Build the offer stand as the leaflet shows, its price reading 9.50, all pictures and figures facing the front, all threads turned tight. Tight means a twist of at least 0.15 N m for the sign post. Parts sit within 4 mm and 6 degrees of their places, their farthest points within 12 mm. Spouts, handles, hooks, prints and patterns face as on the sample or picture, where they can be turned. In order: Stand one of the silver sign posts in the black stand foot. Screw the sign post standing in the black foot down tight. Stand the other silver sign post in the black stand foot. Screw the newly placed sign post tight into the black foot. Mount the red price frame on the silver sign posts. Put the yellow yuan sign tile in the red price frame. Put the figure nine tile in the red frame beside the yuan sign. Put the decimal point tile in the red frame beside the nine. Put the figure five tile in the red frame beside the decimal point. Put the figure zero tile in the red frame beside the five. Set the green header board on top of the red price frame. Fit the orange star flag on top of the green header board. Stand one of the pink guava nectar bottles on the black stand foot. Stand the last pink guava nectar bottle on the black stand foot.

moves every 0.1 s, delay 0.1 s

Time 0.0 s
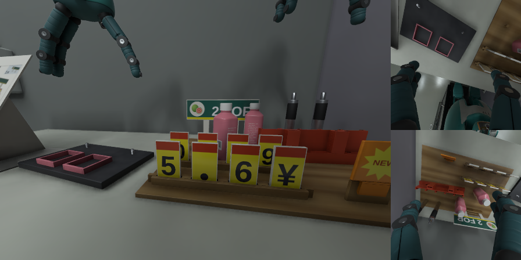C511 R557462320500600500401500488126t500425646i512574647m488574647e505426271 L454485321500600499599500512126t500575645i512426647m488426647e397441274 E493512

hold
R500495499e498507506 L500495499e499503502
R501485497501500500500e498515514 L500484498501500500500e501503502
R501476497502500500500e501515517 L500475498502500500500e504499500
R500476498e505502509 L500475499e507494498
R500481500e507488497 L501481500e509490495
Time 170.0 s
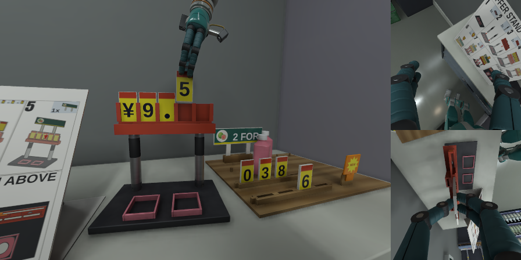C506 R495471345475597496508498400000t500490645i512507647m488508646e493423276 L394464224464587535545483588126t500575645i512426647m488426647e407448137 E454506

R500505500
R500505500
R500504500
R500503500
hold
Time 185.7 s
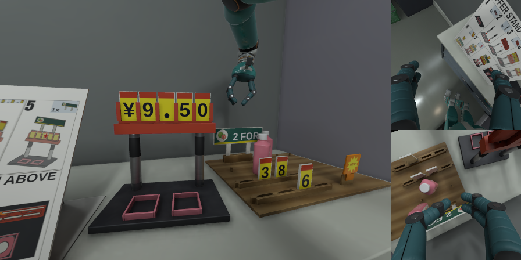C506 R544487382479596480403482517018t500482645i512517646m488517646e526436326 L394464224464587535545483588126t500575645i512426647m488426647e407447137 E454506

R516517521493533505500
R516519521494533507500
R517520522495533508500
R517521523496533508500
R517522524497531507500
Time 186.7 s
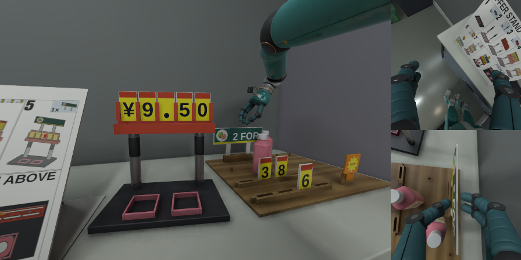C506 R559507405447585505472478593018t500482645i512517646m488517646e553451338 L394464224464587535545483588126t500575645i512426647m488426647e407447137 E454506

hold
hold
R497507498
R494514496
R490519498
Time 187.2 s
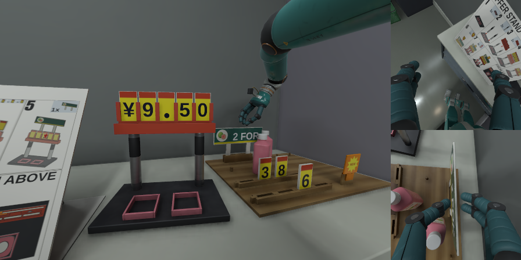C506 R559508405446584506475477594018t500482645i512517646m488517646e553452338 L394464224464587535545483588126t500575645i512426647m488426647e407447137 E454506

R487520500
R489517501
R493511501
R497505500
hold
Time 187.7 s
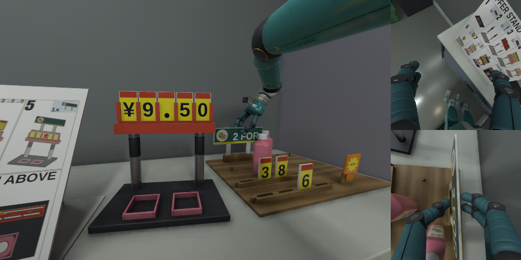C506 R554517405446584506474477594018t500482645i512517646m488517646e548455339 L394464224464587535545483588126t500575645i512426647m488426647e407447137 E454506

R500500500
hold
Rt500504500i500496500m500496500
Rt500505500i500495500
Rm500496500
Rt500505500i500495500m500495500
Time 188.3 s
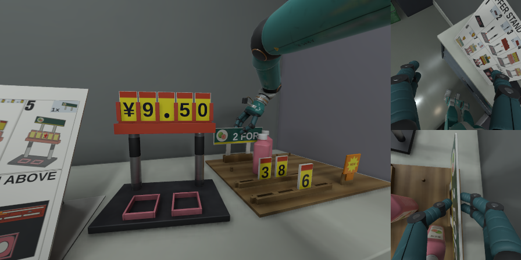C506 R554518405446584506474477594012t500485645i512514647m488514646e547455339 L394464224464587535545483588126t500575645i512426647m488426647e407447137 E454506

Rt500505500i500495500
Rt500505500i500495500m500495500
Rt500505500i500495500m500495500
Rt500499500i500500499m500495500
Ri500500499m500495500
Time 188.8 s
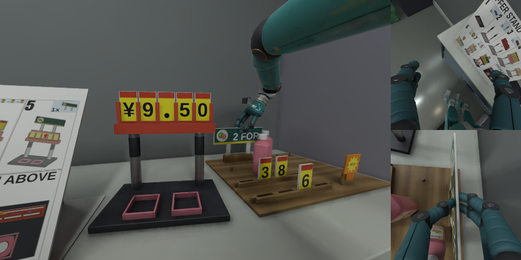C506 R554518405446584506474477594002t500490646i512510647m488508647e547455339 L394464224464587535545483588126t500575645i512426647m488426647e407447137 E454506

Rt500506498i500494498m500497499
Rt500515493i500489496m500493496
Rt500522489i500483493m500488493
Rt500522488i500483492m500486492
Ri500482492
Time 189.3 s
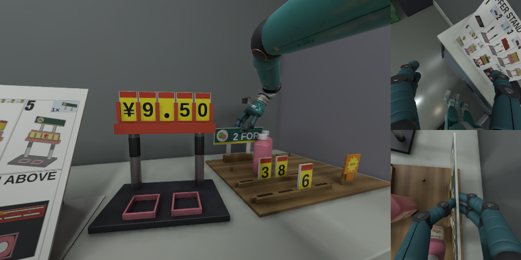C506 R554518405446584506474477594000t500492645i512509647m488507646e547455339 L394464224464587535545483588126t500575645i512426647m488426647e407447137 E454506

Rt500520489
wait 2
R500491500
R499481500
R499473500
R497469498
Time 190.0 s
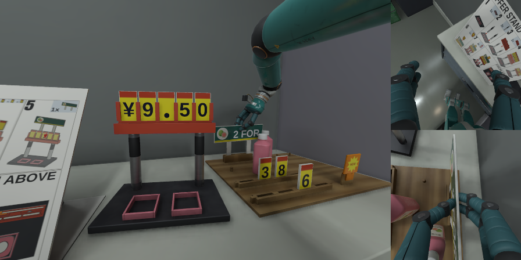C506 R553514405446584506474477594000t500492645i512509647m488507646e547453338 L394464224464587535545483588126t500575645i512426647m488426647e407447137 E454506

R487464490500501500500
R476461482
R466460476500502499500
R459460471499502499500
R456460469499502500500
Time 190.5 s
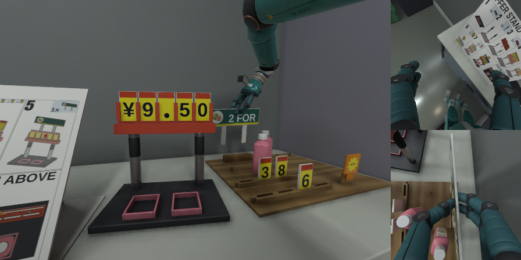C506 R544494398447584507476477594000t500492645i512508647m488507646e537438331 L394464224464587535545483588126t500575645i512426647m488426647e407447137 E454506

R457462469499503500500
R455463469498503500500
R454464469498503500500
R454465469499503500500
R453466468499503500500
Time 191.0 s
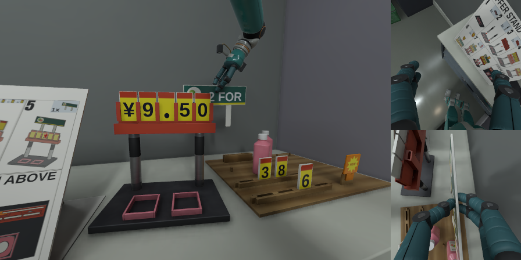C506 R517471379448585509482479596000t500492645i512508647m488507646e511423306 L394464224464587535545483588126t500575645i512426647m488426647e407447137 E454506

R454467467498502500500
R456467465498502500500
R459468463499502500500
R462470463499502500500e486493458
R467474467499502500500
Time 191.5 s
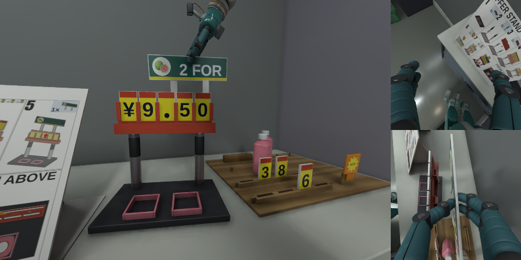C506 R495455362449585510487480597000t500492645i512508647m488507646e501419288 L394464224464587535545483588126t500575645i512426647m488426647e407447137 E454506

R474478473
R482486482
R489490489
R495496495
hold
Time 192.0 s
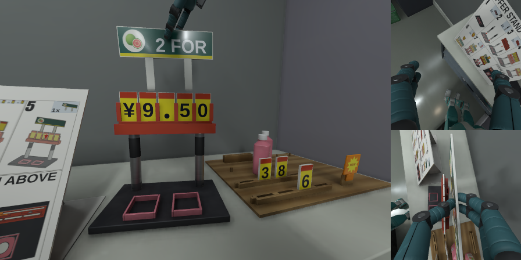C506 R482444349449585511489481598000t500492645i512508647m488507646e497418274 L394464224464587535545483588126t500575645i512426647m488426647e407448137 E454506

R500500500
Rt500519490i500482491
R500501500
R500509501498502501500
R500517501496503501500
R500518501496503501500
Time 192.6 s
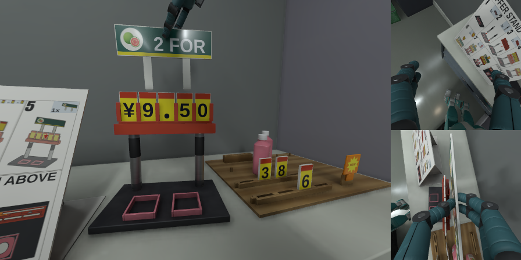C506 R482446349448585510490482598000t500492645i512508646m488507646e496419274 L394464224464587535545483588126t500575645i512426647m488426647e407448137 E454506

R500515501497502501500
R500508500
hold
R500500500
hold
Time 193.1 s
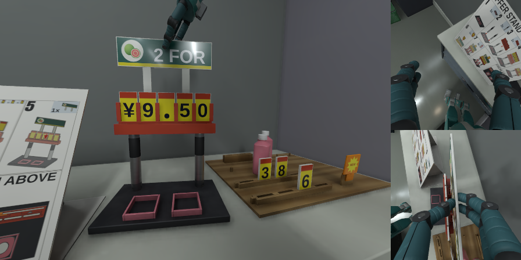C506 R482452349448585508493487599000t500492645i512508646m488507646e495421275 L394464224464587535545483588126t500575645i512426647m488426647e407448137 E454506

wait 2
R501501499
R501502498500501500500
R500504498
R500504498
R500505499
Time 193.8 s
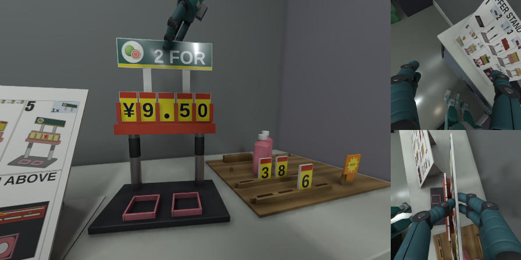C506 R482453349448585508494487599000t500492645i512508646m488507646e494421274 L394464224464587535545483588126t500575645i512426647m488426647e407448137 E454506

R500505500
R500505500
R500505500
R500504500
R500504500
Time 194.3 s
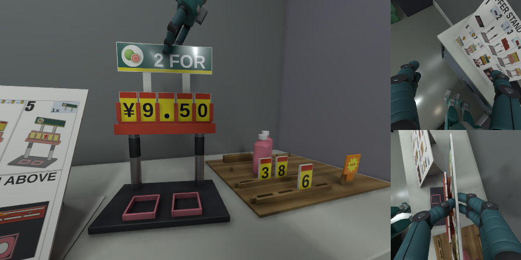C506 R482456348448585508494487599000t500492645i512508646m488507646e493423274 L394464224464587535545483588126t500575645i512426647m488426647e407448137 E454506

hold
hold
hold
R500506499
R500513500
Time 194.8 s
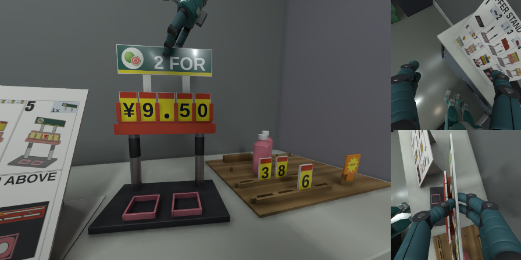C506 R482457348448585508494487599000t500492645i512508646m488507646e492423274 L394464224464587535545483588126t500575645i512426647m488426647e407447137 E454506

R500518500e496504499
R501519500e496505498
R501517500e496505499
R500514500
R500511500
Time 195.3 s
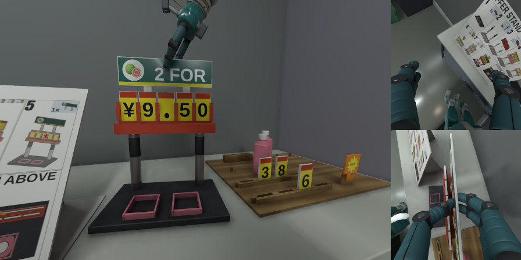C506 R482466348448585508494487599000t500492645i512508646m488507646e490425273 L394464224464587535545483588126t500575645i512426647m488426647e407447137 E454506

R500508500
Ri500481490m500486493
hold
hold
hold
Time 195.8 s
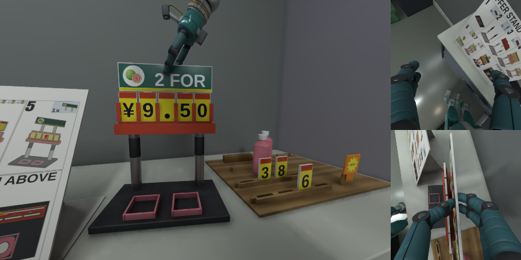C506 R482469348447585508494486599000t500492645i512508646m488507646e490427274 L394464224464587535545483588126t500575645i512426647m488426647e407448137 E454506

Rt500513494i500487494m500490496
R501502500t500504498i500496498m500497499
Rt500499500i500501500m500501500
Rt500498500i500502500m500502500
Rt500497500i500503500m500503500
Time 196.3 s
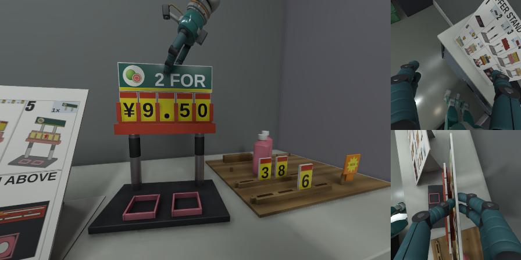C506 R482469348448585508494486599001t500491645i512509647m488509646e490427274 L394464224464587535545483588126t500575645i512426647m488426647e407448137 E454506

R501500500t500495500i500504500m500504500
R503494499t500492500i500506500m500507500
R506489499t500494500
R509485499
R510484499
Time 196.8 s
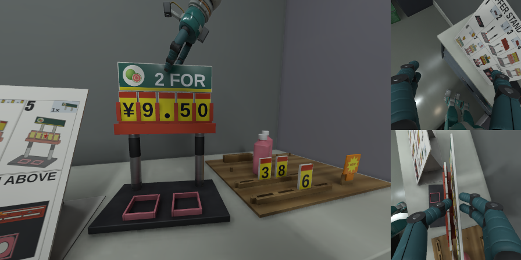C506 R484467348448585508494487599014t500483645i512515647m488515646e491425273 L394464224464587535545483588126t500575645i512426647m488426647e407447137 E454506

R508487499
R505491499
hold
R501499500
R500500500
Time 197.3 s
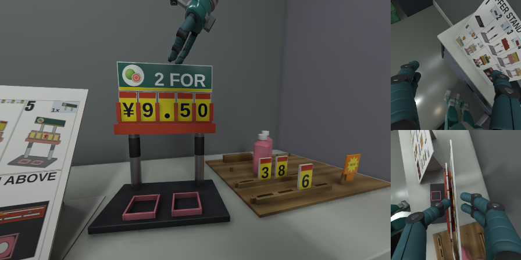C506 R487461348448585508494487599017t500482645i512516647m488517646e493422274 L394464224464587535545483588126t500575645i512426647m488426647e407447137 E454506

hold
R500499502500499500500t500499500i500501500m500501500
R503497509500497499500
R507496520500493498500
R517497534500487497500e522493543
R527500543500481495500e536489554
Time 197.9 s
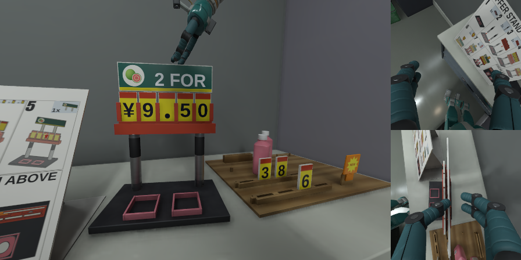C506 R490459354449586504485487598019t500482645i512517647m488517646e495422279 L394464224464587535545483588126t500575645i512426647m488426647e407448137 E454506

R536508540501475494500e540494554
R542518530502471494500e537500547
R545526518504469493500e530502535
R546529509505469493500e521503524
R544530502505468494500
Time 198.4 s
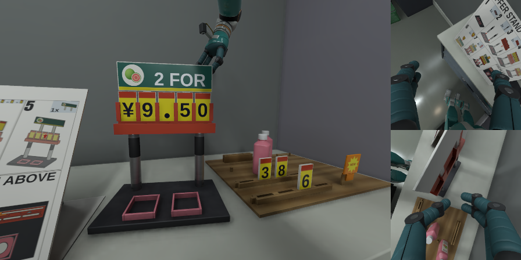C506 R514469370466592483433489574019t500481645i512517647m488517646e517420307 L394464224464587535545483588126t500575645i512426647m488426647e407447137 E454506

R542530497506467494500
R538527494507468494500
R537526492507467495500
R537525491507467496500
R538525491508467497500
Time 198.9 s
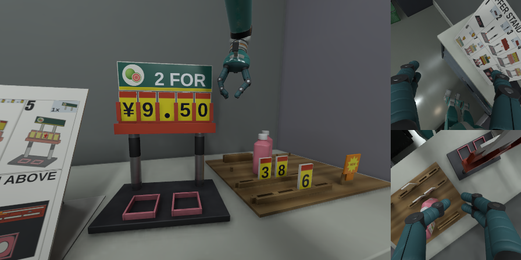C506 R537485366486597480402490520019t500481645i512517647m488517646e518421309 L394464224464587535545483588126t500575645i512426647m488426647e407447137 E454506

R538524490508468498500
R539524489508468498500
R539522489508467499500e515485493
R539521490508467500500e524482494
R539520490508467502500e525485497
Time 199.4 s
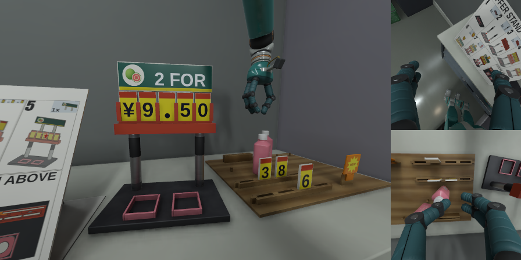C506 R558498361497599490409493459019t500481645i512517647m488517646e525414306 L394464224464587535545483588126t500575645i512426647m488426647e407447137 E454506

R540520490507468503500e524491502
R543519490507468503500e527494506
R547520490507467504500e534496509
R549518491506467505500e542500513
R552518491505468506500e543506516
